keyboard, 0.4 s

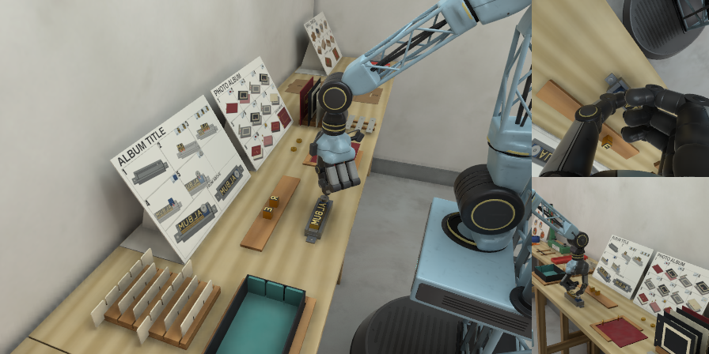R 172 605 882, 1 100 0, 43 -1 -90, 0, tips 0 0 176, 30 14 133, 0 15 132, -30 14 132. Base. Camera 681, 0 54 84, 100 0 0

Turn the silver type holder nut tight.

> f11 s1 e3
